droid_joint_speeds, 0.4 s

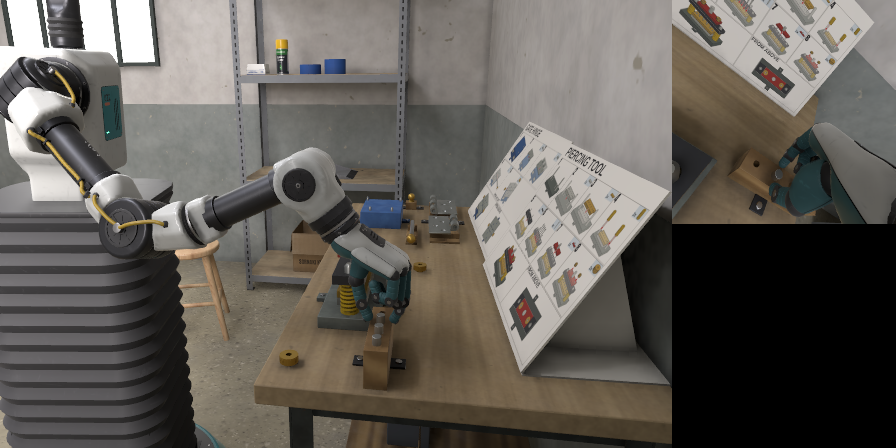R joints 44 25 72 20 -78 0, 623 -438 73, 0 0 -100, 99 -15 0, 12, tips 15 28 124, 15 66 126, 6 44 74, -10 40 66, -21 39 60. Torso joints 333. Base. Camera 572 -1125 411, -2 96 -28, 100 2 -1

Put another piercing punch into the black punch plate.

[0.00, 0.00, 0.00, 0.00, 0.00, 0.00, 0.95, 0.000, 0.010, 0.000, 0.003, -0.017, -0.002, 0.000, 0.000, 0.000, 0.000, 0.000, 0.000, 0.000, 0.000, 0.000, 0.000, 0.000, 0.000, 0.000]
